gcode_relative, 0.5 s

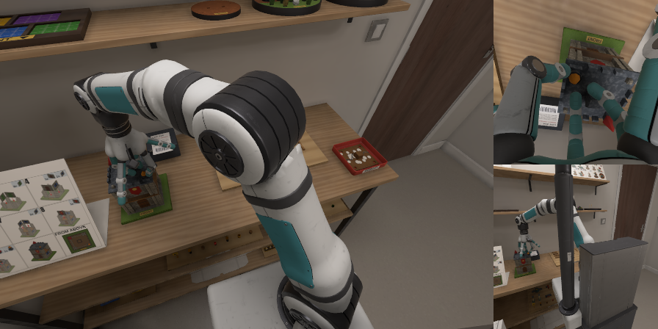R 511 334 200, -3 0 -100, 64 77 -2, 33, tips 0 -25 146, 112 -36 130, 14 20 146, -14 19 146, -110 -36 131. Base. Head -18 49. Camera 16 165 716, 62 -20 -76, -30 -95 0

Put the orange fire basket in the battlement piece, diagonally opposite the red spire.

G91 G1 X-43.0 Y27.4 Z14.3 A0.0 B0.0 C0.5 S33.2
M100 (little) -2.0 -0.8 -2.2
